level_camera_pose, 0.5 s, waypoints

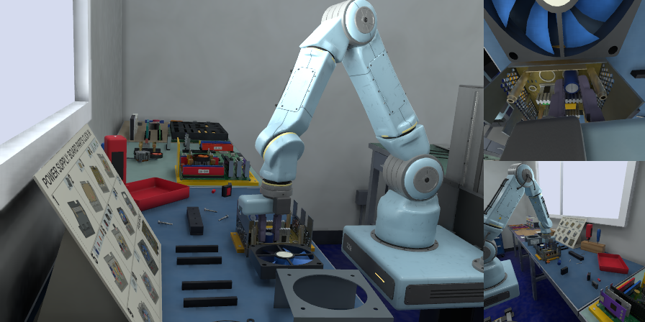R 88 370 972, 0 100 0, -94 0 -33, 20. Base. Camera 411, 1 21 98, 100 -6 0
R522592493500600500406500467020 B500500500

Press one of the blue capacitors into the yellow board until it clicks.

R522593493499600500406499467035
